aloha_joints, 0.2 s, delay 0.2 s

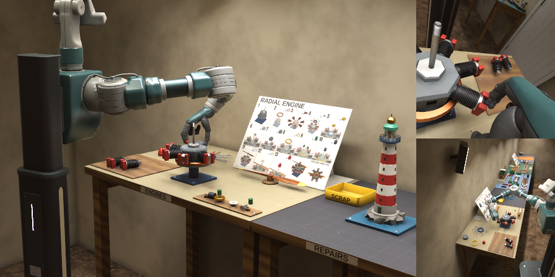R joints 100 49 -112 80 -45 87 84, 501 -205 908, -11 -7 -99, -54 84 0, 47, tips 15 16 124, 16 79 125, 5 78 125, -10 40 66, -21 39 59. Torso joints 639. Base. Camera -1445 -1357 1433, 85 48 -22, 49 -87 0
[1.744, 0.848, -1.954, 1.396, -0.778, 1.519, 1.459, 0.49, 0.015, 0.016, 0.124, 0.016, 0.079, 0.125, 0.005, 0.078, 0.125, -0.010, 0.040, 0.066, -0.021, 0.039, 0.059, 0.639, 0.000, 0.000, 0.000]

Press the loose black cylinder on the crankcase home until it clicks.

[1.745, 0.759, -1.971, 1.300, -0.750, 1.576, 1.417, 0.45, 0.015, 0.018, 0.124, 0.024, 0.077, 0.125, 0.007, 0.076, 0.125, -0.010, 0.040, 0.066, -0.021, 0.039, 0.059, 0.639, -0.001, -0.001, -0.005]
